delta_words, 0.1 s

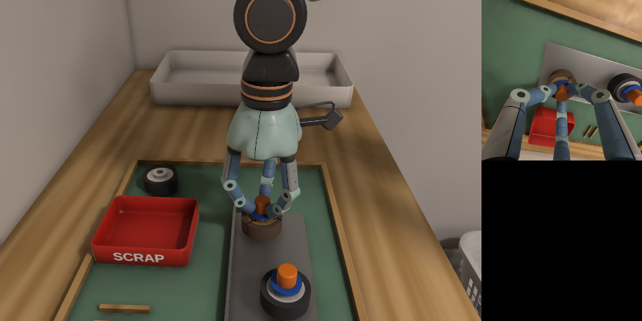R 33 342 432, 1 100 0, -28 0 -96, 19, tips 0 -18 147, 16 9 147, -15 8 147. Base. Camera 422, 0 54 84, 100 -1 0

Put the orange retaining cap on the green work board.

R right 0 close 17t500509496i486492492m513493493
